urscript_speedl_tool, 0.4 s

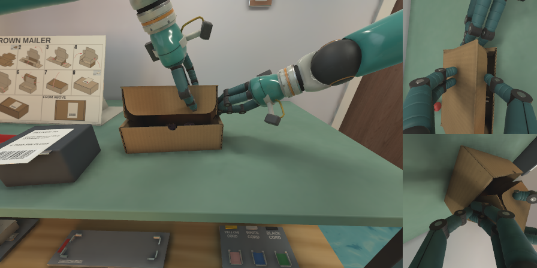R 56 137 401, -76 50 42, -65 -55 -53, 0, tips 0 -3 145, 12 10 145, -12 4 147. L -22 96 375, 31 89 32, 7 32 -95, 49, tips 0 35 145, 12 -31 146, -12 -33 146. Base. Head -7 28. Camera 222, 0 47 88, 100 0 0

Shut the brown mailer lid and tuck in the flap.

speedl(in_tool([0.000, 0.000, 0.000, 0.00, 0.00, 0.00]), a=5) # right
rq_move(254) # right
set_thumb([0.000, 0.000, 0.000]) # right
set_index([0.000, 0.000, 0.000]) # right
set_middle([0.000, 0.000, 0.000]) # right
speedl(in_tool([-0.008, 0.028, 0.029, 0.10, -0.01, 0.05]), a=5) # left
rq_move(188) # left
set_thumb([0.000, 0.000, 0.000]) # left
set_index([0.000, 0.000, 0.000]) # left
set_middle([0.000, 0.000, 0.000]) # left
set_base([0.000, 0.000, 0.000])
set_head([0.00, 0.00])
